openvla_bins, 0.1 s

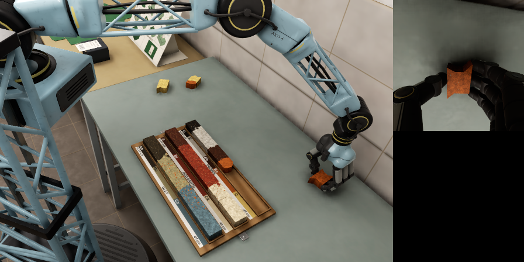R 431 153 1114, -4 72 69, 59 57 -56, 39, tips 0 -31 175, 30 31 177, 0 31 178, -30 31 178. Base. Camera 889, 4 -73 -69

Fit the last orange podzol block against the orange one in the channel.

128 122 122 128 127 127 40 128 128 128 128 128 128 128 128 128 128 128 128 128 128 128
